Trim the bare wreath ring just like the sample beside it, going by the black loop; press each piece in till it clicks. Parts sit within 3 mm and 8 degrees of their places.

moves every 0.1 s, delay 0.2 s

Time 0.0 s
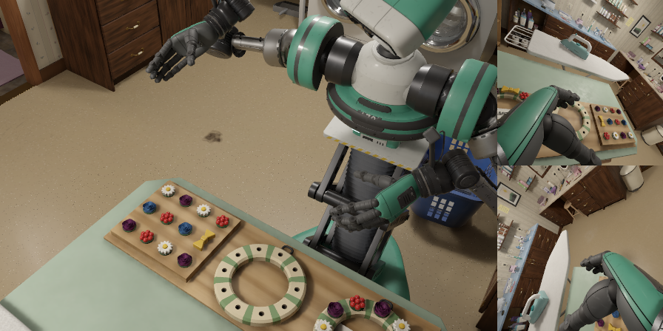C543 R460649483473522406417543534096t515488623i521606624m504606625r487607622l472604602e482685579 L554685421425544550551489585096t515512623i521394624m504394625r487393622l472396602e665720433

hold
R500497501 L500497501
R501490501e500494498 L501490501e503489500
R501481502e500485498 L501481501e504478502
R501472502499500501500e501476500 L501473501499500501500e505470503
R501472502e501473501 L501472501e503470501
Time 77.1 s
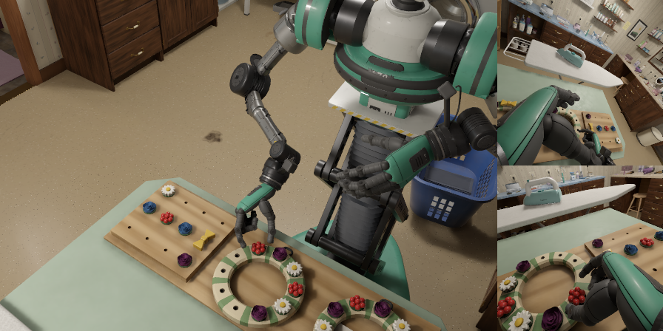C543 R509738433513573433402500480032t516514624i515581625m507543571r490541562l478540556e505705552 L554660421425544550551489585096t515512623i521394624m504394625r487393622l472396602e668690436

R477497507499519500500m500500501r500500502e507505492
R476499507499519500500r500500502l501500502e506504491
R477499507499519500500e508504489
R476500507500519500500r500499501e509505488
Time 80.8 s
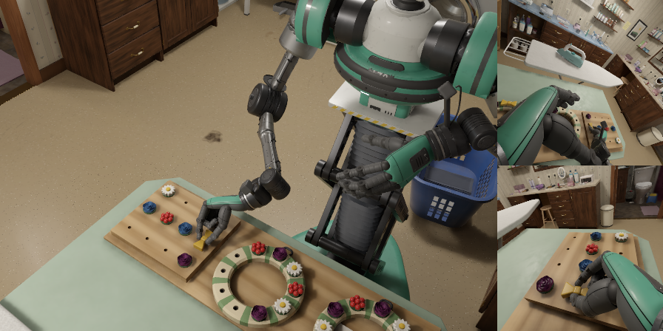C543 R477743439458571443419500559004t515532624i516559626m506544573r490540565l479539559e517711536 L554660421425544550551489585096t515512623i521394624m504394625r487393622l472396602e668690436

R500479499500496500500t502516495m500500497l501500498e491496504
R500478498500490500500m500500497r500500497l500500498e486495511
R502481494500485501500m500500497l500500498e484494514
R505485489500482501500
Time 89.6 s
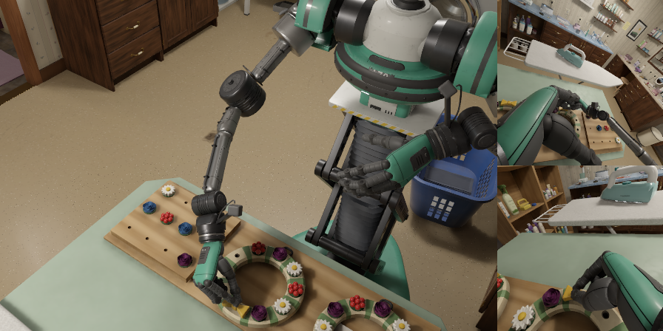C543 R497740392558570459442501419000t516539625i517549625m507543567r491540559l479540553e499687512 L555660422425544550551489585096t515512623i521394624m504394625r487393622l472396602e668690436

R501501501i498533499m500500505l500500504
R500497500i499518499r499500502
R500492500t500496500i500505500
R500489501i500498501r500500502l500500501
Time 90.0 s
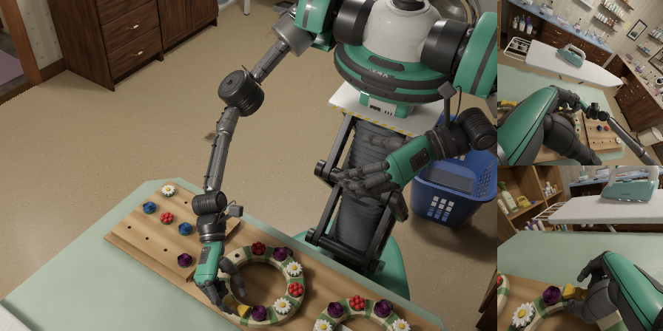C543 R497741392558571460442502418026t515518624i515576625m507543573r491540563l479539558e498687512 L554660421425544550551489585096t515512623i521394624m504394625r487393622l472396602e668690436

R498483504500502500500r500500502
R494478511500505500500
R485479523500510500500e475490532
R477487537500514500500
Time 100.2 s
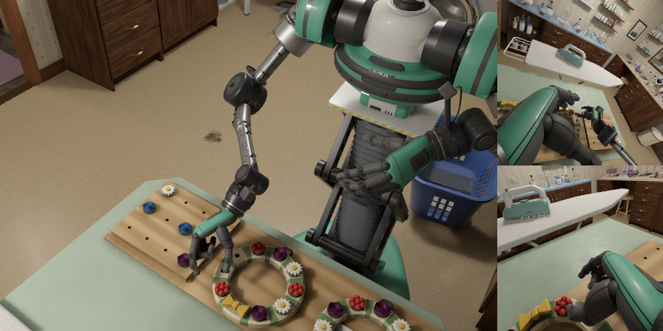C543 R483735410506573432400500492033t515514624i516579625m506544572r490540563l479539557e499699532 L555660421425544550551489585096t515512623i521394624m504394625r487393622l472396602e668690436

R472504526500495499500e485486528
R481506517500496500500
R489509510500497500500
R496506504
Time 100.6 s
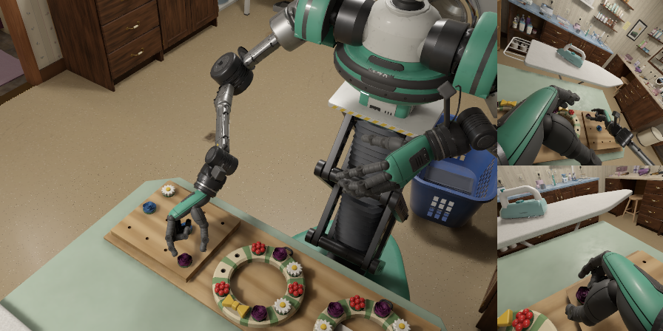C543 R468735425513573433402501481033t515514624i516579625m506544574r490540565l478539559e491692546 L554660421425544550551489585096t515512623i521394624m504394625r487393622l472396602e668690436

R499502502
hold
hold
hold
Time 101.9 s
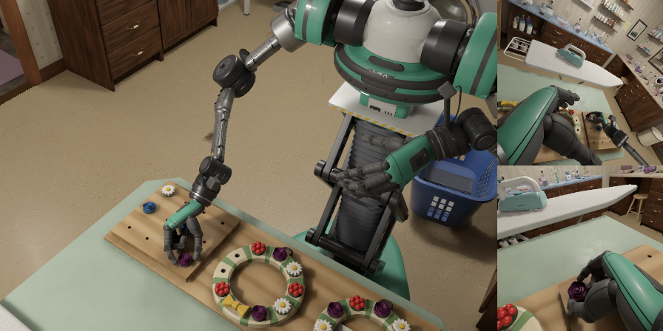C543 R466745424515573434402500479020t515522624i515570626m506544574r490540566l478539559e493695545 L554660421425544550551489585096t515512623i521394624m504394625r487393622l472396602e668690436

Ri500494499
Rt500508498i501486497m500500498r500500498l500500498
Rt501514496i502480495m500500497r500500497l501500497
Rt501516496m500500497
R501495500t502517496i503481495m500500497r500500497l501501497
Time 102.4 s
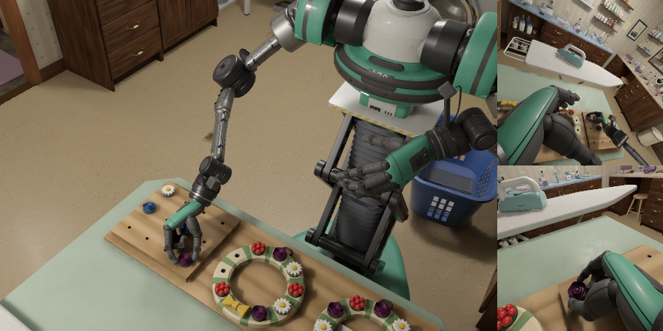C543 R466745424515573434402500479018t515524624i515569626m506544574r490540565l478539559e493695545 L554660421425544550551489585096t515512623i521394624m504394625r487393622l472396602e668690436

R501487501m500500497r500500497
R503478501500497500500t502517496m500500497l500500498
R507473501500492500500m500500497r500501497l500500498
R515475502500487500500
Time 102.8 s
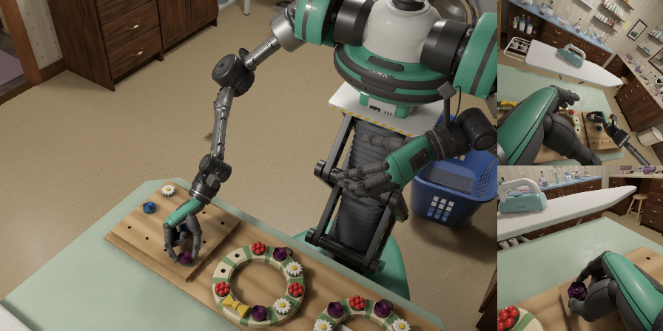C543 R466743424515574434402500479017t515524624i515568626m506544570r490540561l479540555e493694545 L554660421425544550551489585096t515512623i521394624m504394625r487393622l472396602e668690436

R523483503500484500500m500500497r500501497l500501498
R530491504500483500500e489484510
R534496503500482500500m500500497r500501498l500501498
R534499504500482500500
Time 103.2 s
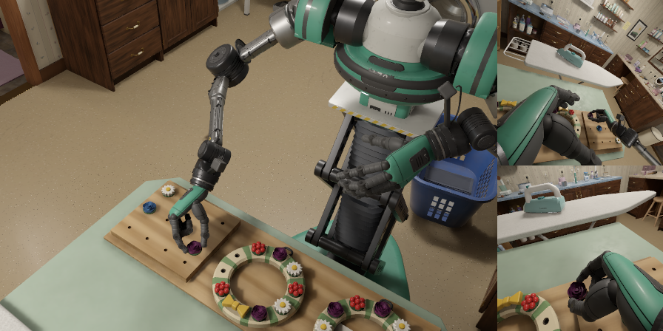C543 R474734425527574438408500461017t515524624i516568626m506544566r490541558l478540553e488689549 L554660421425544550551489585096t515512623i521394624m504394625r487393622l472396602e668690436

R535500503500483499500
R532500503500484499500m500501499r499501499l500501499
R528501503500486500500
R521502503500489500500
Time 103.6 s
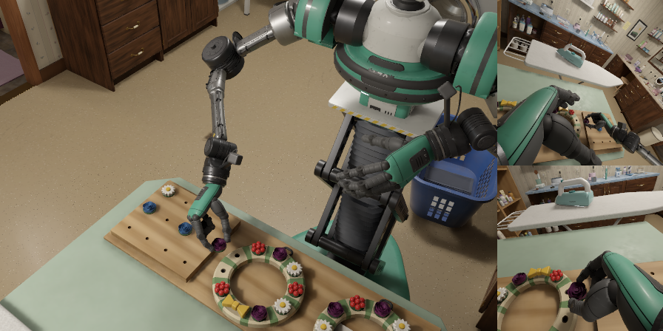C543 R488733427541573446420501441017t515524624i516568626m506544564r490542556l478541551e485684552 L554660421425544550551489585096t515512623i521394624m504394625r487393622l472396602e668690436

R515504502500492500500
R508503500500495500500
hold
R501500500
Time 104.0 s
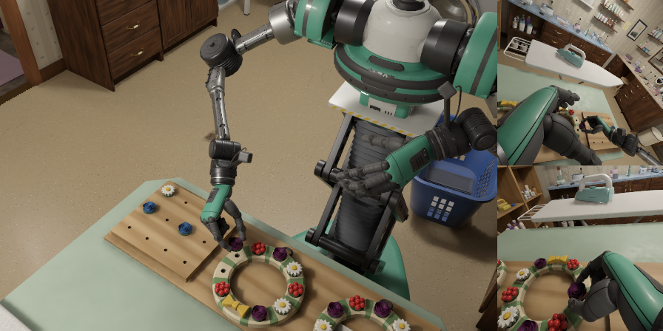C543 R496734428548574452429501430017t515524624i516568626m506545563r489543556l478542550e484682551 L554660421425544550551489585096t515512623i521394624m504394625r487393622l472396602e668690436

hold
hold
R500504500
R500508501501499499500
R500510501
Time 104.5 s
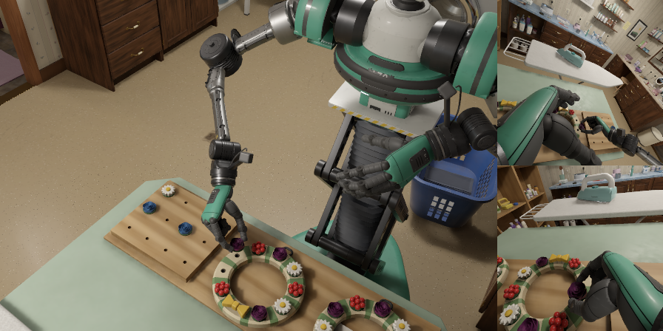C543 R497735428549574453430501429017t515524624i516568626m506545563r489543556l478542550e484682551 L554660421425544550551489585096t515512623i521394624m504394625r487393622l472396602e668690436

R500509500500500500500
R501509500t503518496
R500507500
R499505500
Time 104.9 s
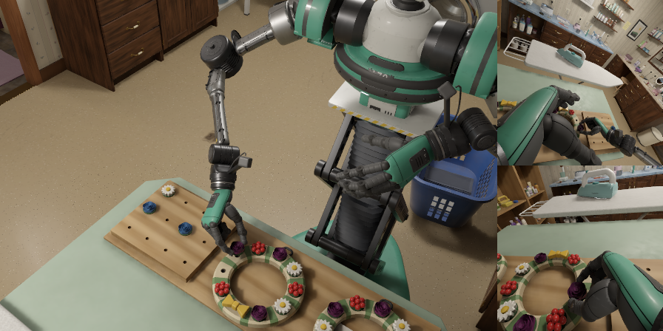C543 R497739428550574454430502428017t515524624i516568626m506545563r489543556l478542550e484683551 L554660421425544550551489585096t515512623i521394624m504394625r487393622l472396602e668690436

R500505500
R500505500
R500504500
hold
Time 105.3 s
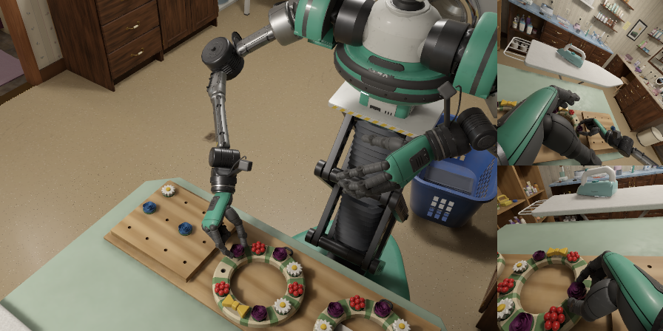C543 R497741428549574454430502428017t516524624i516568626m506545563r489543556l478542550e485684550 L554660421425544550551489585096t515512623i521394624m504394625r487393622l472396602e668690436

hold
hold
R500501500t502526492i503474491l501500501
Rt503532488i505469487
R500503500t503534487i506467486
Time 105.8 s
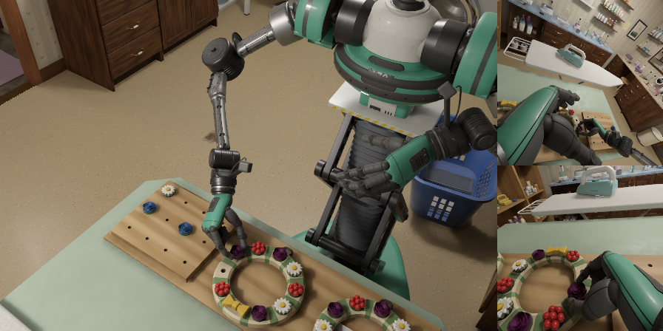C543 R497742428549574454430502429017t516524624i516568626m506545563r489543556l478542550e485685550 L554660421425544550551489585096t515512623i521394624m504394625r487393622l472396602e668690436

R500505500
R500507501t503533488
R500508501
R499510502
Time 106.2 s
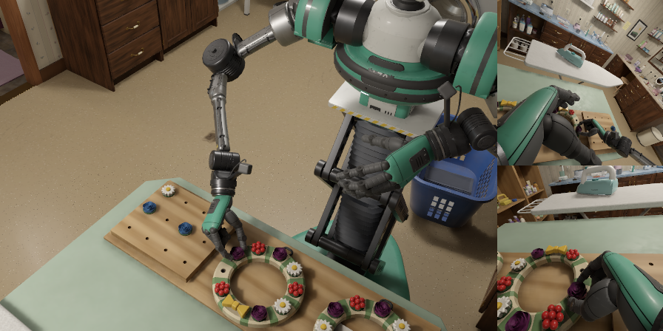C543 R497743428550573453430502428016t516525624i515567626m506545563r489543556l478542551e486685550 L554660421425544550551489585096t515512623i521394624m504394625r487393622l472396602e668690436

R499512502
hold
hold
hold
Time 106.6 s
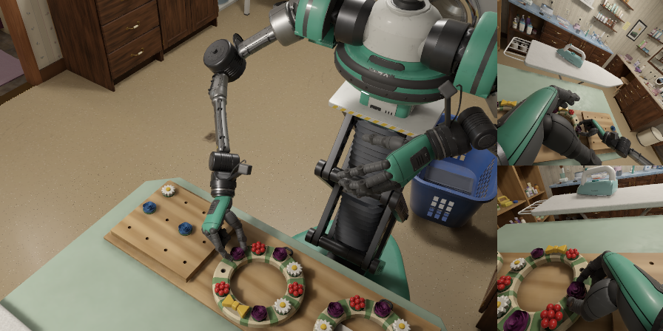C543 R497744428549573452430501428016t518524624i515567625m506545563r489543556l478542551e486686550 L555660422425544550551489585096t515512623i521394624m504394625r487393622l472396602e668690436

R500509501t499518495i502483495
R500507501t499500500i500500501
R500505501t500499500i500501500
R500503501t500499500i500502500
R500501501t500499500i500502500
R500499501t500498500i500503500
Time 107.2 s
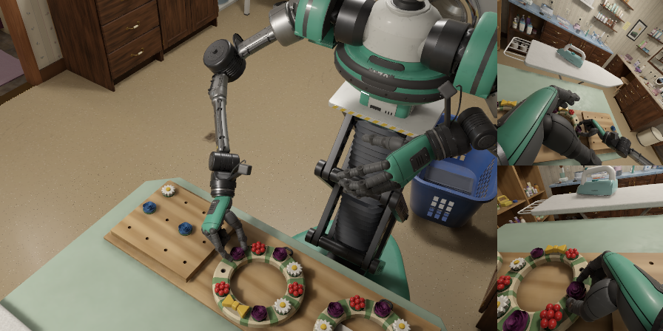C543 R497744428549573453430501428019t518522625i516568626m506545563r489543556l478542551e486686550 L555660421425544550551489585096t515512623i521394624m504394625r487393622l472396602e668690436

R500495501t498493500i499509500m500499504r500500503l500498502
R499489501t497492500i499512500m500498507r500499504l500499503
R496481505500502500500t497494500i499509500m500498508r501497505l501498505
R492477511500505500500t498498500i500503500m500500506r500498505l501499503
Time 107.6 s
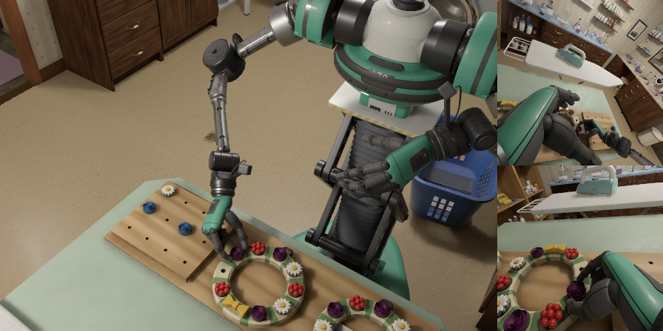C543 R497744428549574454430502428024t518520625i516572626m506545564r489543557l478542552e486686550 L554660421425544550551489585096t515512623i521394624m504394625r487393622l472396602e668690436

R482482523500509500500m500501504r500500504
R473490533500511500500m500501503r500501503l500500502e497486533
R469497540500513500500i500499500r500500502e498483536
R468499540500513500500r500500502
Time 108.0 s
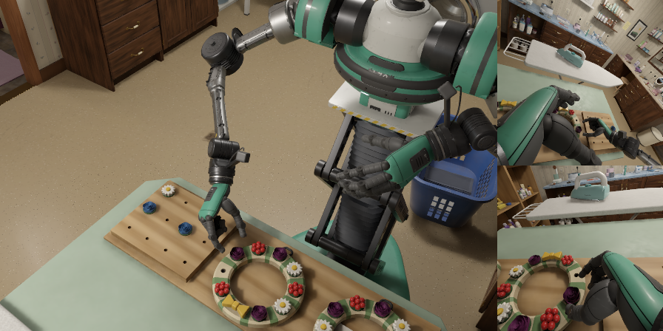C543 R494737431547574451427502432033t515514625i515581626m506543572r490540562l479540556e485683556 L554660421425544550551489585096t515512623i521394624m504394625r487393622l472396602e668690436

R469500539500513500500l500500502
R468500539500513500500r500500501
R468500539500513500500
R468500539500512500500
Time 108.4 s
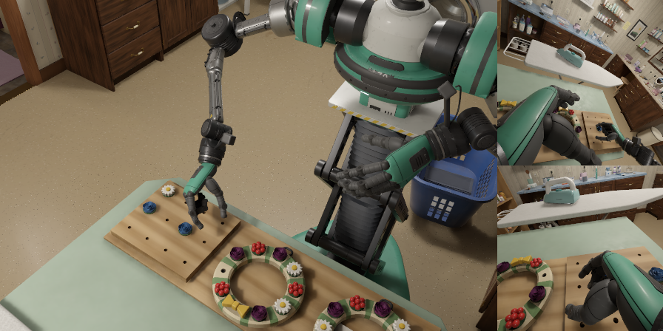C543 R481735447537574444416501446032t515514625i515580626m506544574r490541565l478540558e484676570 L554660421425544550551489585096t515512623i521394624m504394625r487393622l472396602e668690436

R468501539500512500500l501499501
R469501540500513500500
R469500539500513500500
R469500538500513500500
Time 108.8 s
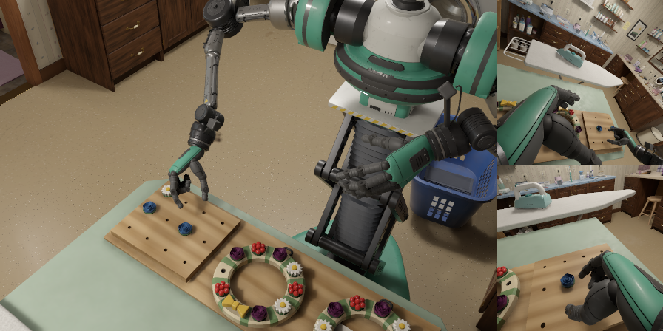C543 R466735464525574437407501464032t515514625i515579626m506544574r490541566l478539559e485666580 L554660421425544550551489585096t515512623i521394624m504394625r487393622l472396602e668690436

R472502533500512499500
R477504528500510499500
R484506519500508500500
R491508512500505500500
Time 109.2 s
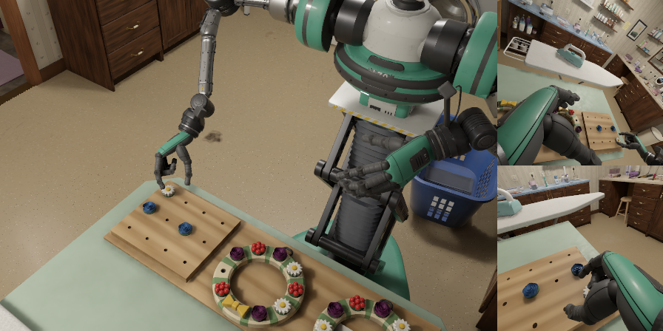C543 R454735479513574434402500481032t515514625i515579626m506544574r490541566l479539560e484651583 L554660421425544550551489585096t515512623i521394624m504394625r487393622l472396602e668690436

R497506505
R499503502500501500500
hold
hold
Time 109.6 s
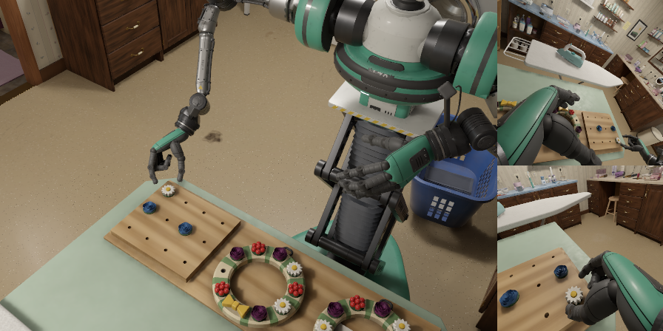C543 R449738485508573433401501488032t515514625i515579626m506544574r490541566l479539560e483648582 L554660421425544550551489585096t515512623i521394624m504394625r487393622l472396602e668690436

hold
R501508495t500505500i500495500
R501515491e506532505
R501517492t500505500i500494500e506533502
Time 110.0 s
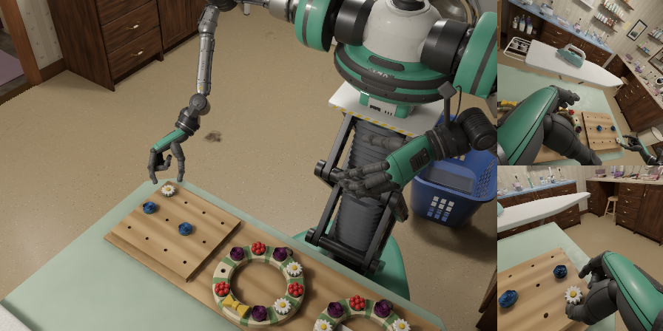C543 R449738485508573433401500489032t515514625i515579626m506544574r490541566l479539560e483649583 L554660421425544550551489585096t515512623i521394624m504394625r487393622l472396602e668690436

R500512495t500505500i500494500e504520500
R501508498t500504500i500494500e502510500
Rt500504500i500494500
Rt500505500i500493500
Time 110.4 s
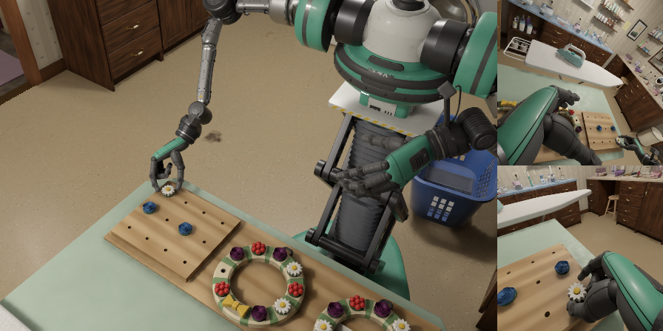C543 R449744482508573433401501489023t515520625i515573626m506544574r490541566l479539560e485660584 L554660421425544550551489585096t515512623i521394624m504394625r487393622l472396602e668690436

Rt500501499i500498499
Rt500507498i501493498m500500499l500500499
Rt501513497i502487496m500500497r500500497l500500497
Rt501517496i502484495l501500497
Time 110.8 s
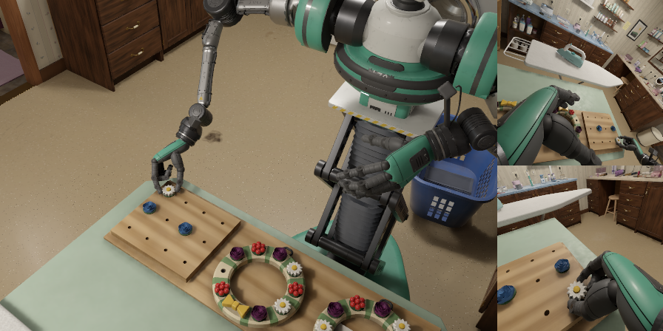C543 R449745482508573433401500489019t515522625i515569626m506544574r490541566l479539560e485661584 L554660421425544550551489585096t515512623i521394624m504394625r487393622l472396602e668690436

Ri502485496m500500497r500500497
Ri502485496m500500497r500500497l501501497
R500494500m500500497
R501485500m500500497r500500497
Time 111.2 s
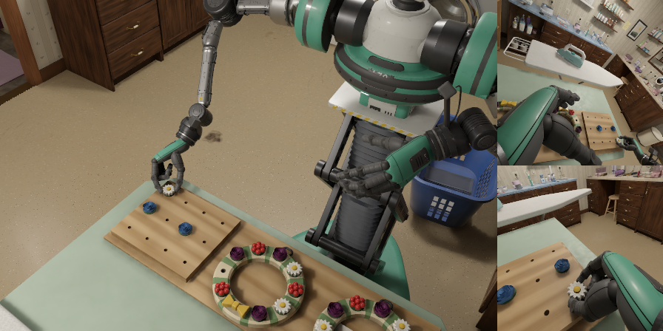C543 R449745482508573433401500489015t515524624i515566625m506544571r490540563l479539557e485661584 L554660421425544550551489585096t515512623i521394624m504394625r487393622l472396602e668690436

R504475494m500500497r500500497l500500498
R510469484
R517473471499500500500m500500497r500501497l500500498
R524485460
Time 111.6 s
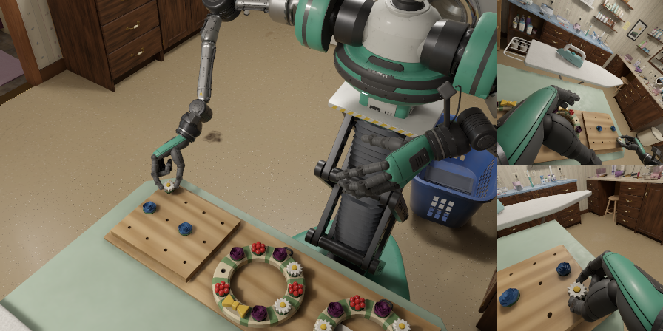C543 R450741482508574433401500489014t515525624i516565625m507544568r490540560l479540555e484656583 L554660421425544550551489585096t515512623i521394624m504394625r487393622l472396602e668690436

R529496454
R531499451500499500500m500501498r499501499l500501499
R531500451
R531500450500499500500e510546463
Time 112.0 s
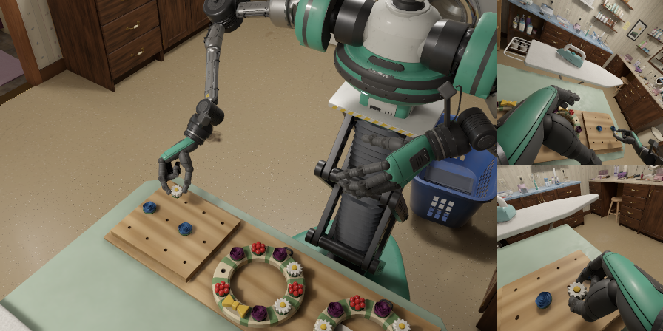C543 R459733467508573432401501489014t515526624i516565625m507544564r490541557l479540552e486667581 L555660421425544550551489585096t515512623i521394624m504394625r487393622l472396602e668690436

R531500451500499500500t502514497r500501499l500501499
R531499451
R532500452
R531499451e515526452
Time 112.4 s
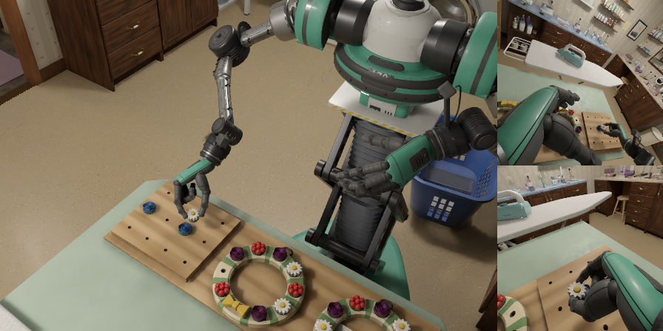C543 R471732447509573433401501487014t515526624i516565625m507545563r490542556l478541551e490687567 L554660421425544550551489585096t515512623i521394624m504394625r487393622l472396602e668690436

R529500455500499500500
R525500460
R519502470
R513503480
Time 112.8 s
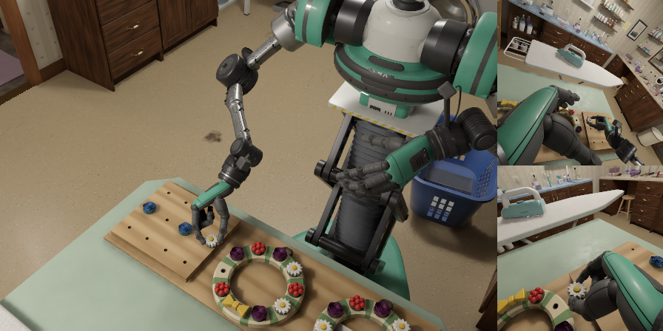C543 R483733427510573433401501487014t516526624i516565625m507545563r490543556l478542551e496698548 L554660421425544550551489585096t515512623i521394624m504394625r487393622l472396602e668690436

R507504489
hold
R501500499
hold
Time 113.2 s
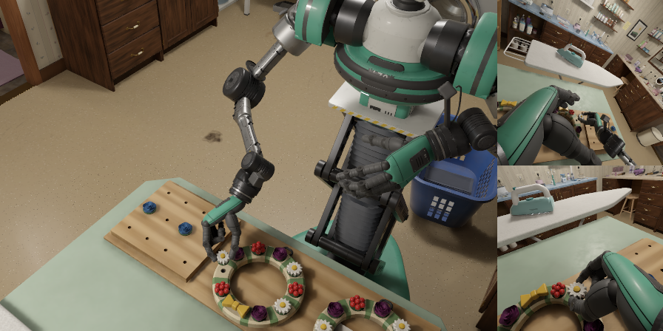C543 R489734417510573433401501486014t516526624i516565625m507545563r490543556l478542551e500701538 L555660421425544550551489585096t515512623i521394624m504394625r487393622l472396602e668690436

hold
R499504501
R499508501
R499511501
R500510500
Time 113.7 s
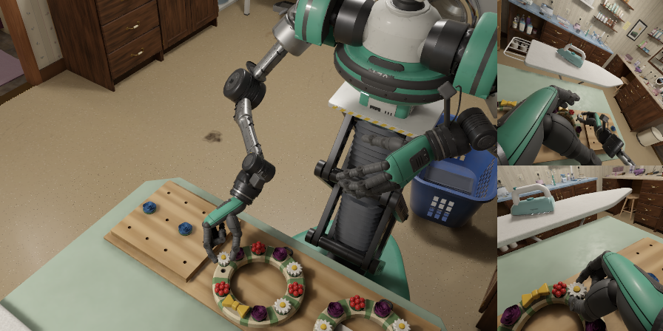C543 R489734417510573433401501486014t516526624i516565625m507545563r490543556l478542551e501701538 L554660421425544550551489585096t515512623i521394624m504394625r487393622l472396602e668690436

R500509500
R500507500e499499500
R500506501
R499505500
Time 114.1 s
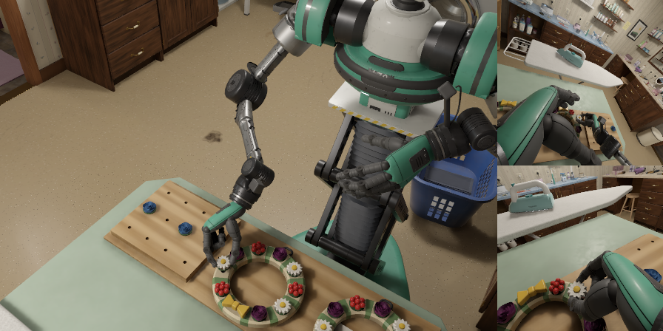C543 R489738417510573433401501486015t516525624i516565625m507545563r490543556l478542551e502702538 L554660421425544550551489585096t515512623i521394624m504394625r487393622l472396602e668690436

R500505500
R500504500
hold
hold
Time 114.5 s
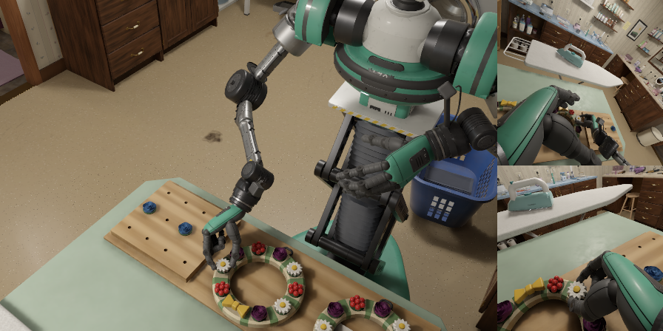C543 R489740417510573433401501486016t516524624i516567625m507545563r490543556l478542551e502702538 L554660421425544550551489585096t515512623i521394624m504394625r487393622l472396602e668690436

hold
R500501500t501524493i503477492
Rt503531489i505470488
R500503500t503532488
R500505501t503533488i506468487
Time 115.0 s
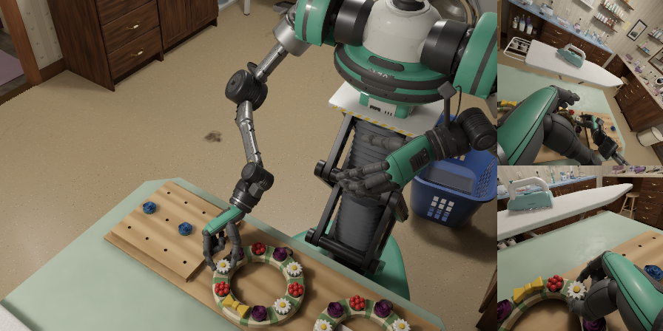C543 R489741417510573433401501486017t516524624i515567625m507545563r490543556l478542551e502702538 L554660421425544550551489585096t515512623i521394624m504394625r487393622l472396602e668690436

R500507501
R500508501
R500509501
R501510502
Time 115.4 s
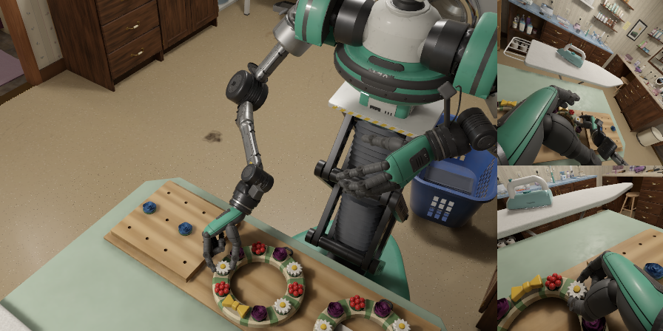C543 R489743417510573433401501486016t516524624i515567625m507545563r490543556l478542551e502703538 L554660421425544550551489585096t515512623i521394624m504394625r487393622l472396602e668690436

R500510502501500500500
Rt500533488r500501500
hold
hold
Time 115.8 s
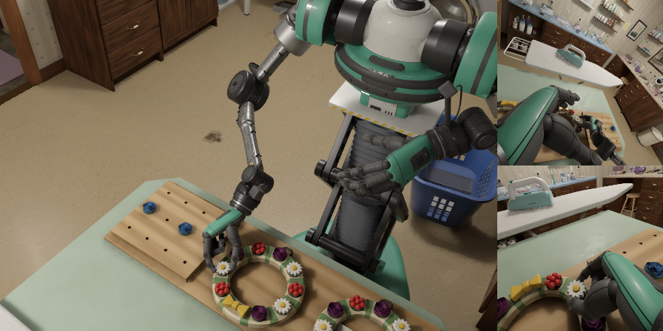C543 R489744417509572432401500486016t518525624i515567625m507545563r490543556l478542551e503703538 L555660421425544550551489585096t515512623i521394624m504394625r487393622l472396602e668690436

R500507501t499517495i502483495
R500505501t501500500i500499500r500499500
R500504501t500499500i500501500
R500502501t500499500i500501500
R500498500t499499500i500502500
R501495500t499498500i500502500
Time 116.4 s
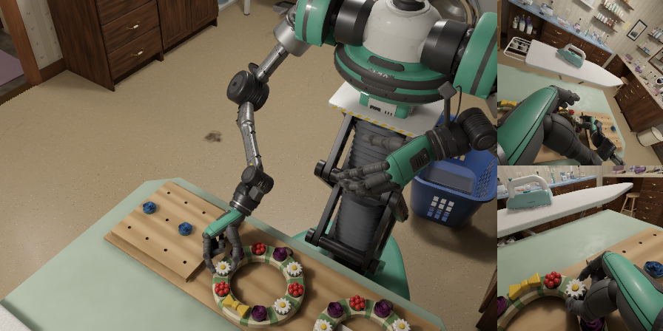C543 R489745418510573433401500486020t519522625i515569626m507545563r490542556l478542551e503703538 L554660421425544550551489585096t515512623i521394624m504394625r487393622l472396602e668690436

R501491500t498492500i500509500m500499504r500499503l500499503
R500486501t497489500i500512500m500499506r500499504
R501478504t497492500i500509500m500500506r500497505l501498506
R503470508m500500506r500499506l501499504e490492508
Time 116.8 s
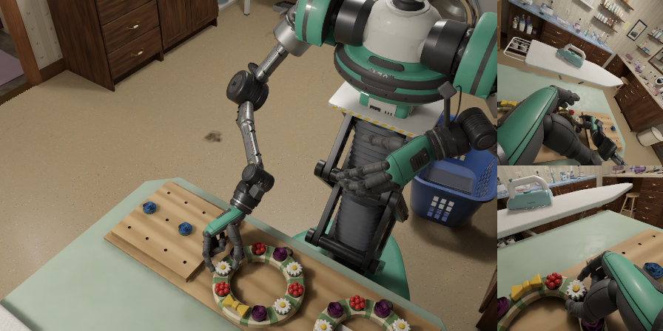C543 R489743418510573433401500486024t518520625i515572626m507545564r490542557l478541551e503703538 L554660421425544550551489585096t515512623i521394624m504394625r487393622l472396602e668690436

R508464518m500500505e487490515
R512461528m500499504r500501503l500500502e487490522
R515462534r500500502e488491527
R516463535r500500502l500500502e489490526
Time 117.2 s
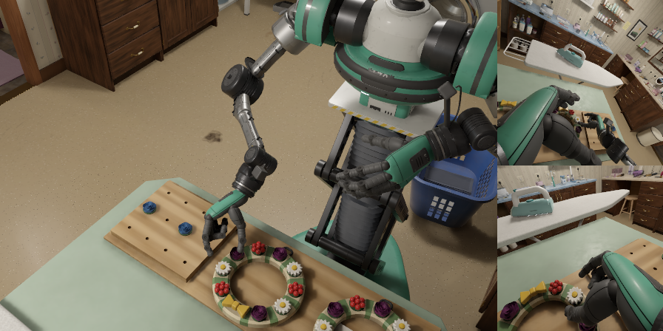C543 R491730423510573433401500486036t515511625i515581626m507544572r490540564l479540557e499700542 L554660421425544550551489585096t515512623i521394624m504394625r487393622l472396602e668690436

R515467531e490490522
R513473527
R509480519
R506487513
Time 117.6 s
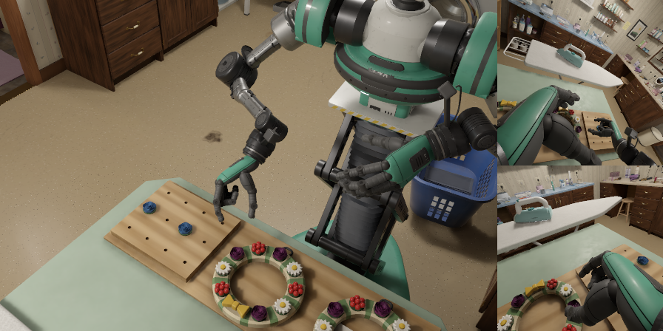C543 R497716436510573433401500486036t515511625i515581626m507543574r490540566l478539559e495697552 L554660421425544550551489585096t515512623i521394624m504394625r487393622l472396602e668690436

R502494506
R501498502
hold
hold
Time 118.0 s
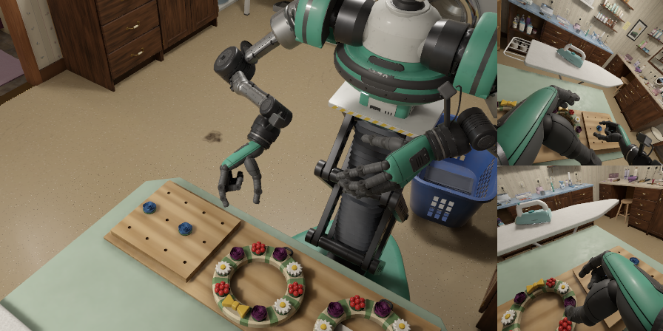C543 R499711441510573433401500486036t515511625i515581626m507543574r490540566l478540559e493695555 L554660421425544550551489585096t515512623i521394624m504394625r487393622l472396602e668690436

hold
hold
hold
hold
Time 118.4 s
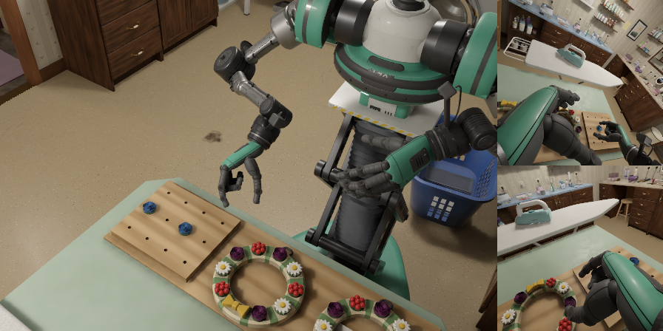C543 R499711441510573433401501486036t515511625i515581626m507543574r490540566l478540559e493695555 L554660421425544550551489585096t515512623i521394624m504394625r487393622l472396602e668690436

hold
hold
hold
hold
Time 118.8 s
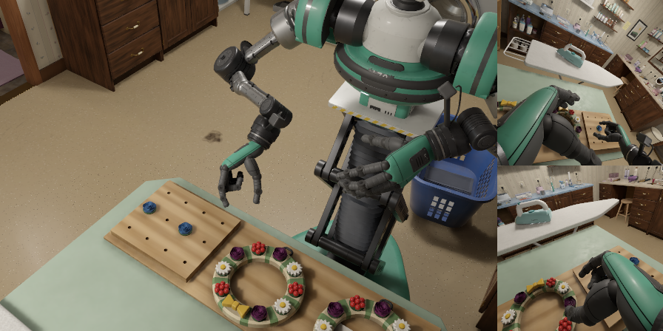C543 R499711441510573433401501486036t515511625i515581626m507543574r490540566l478540559e493695555 L554660421425544550551489585096t515512623i521394624m504394625r487393622l472396602e668690436

done
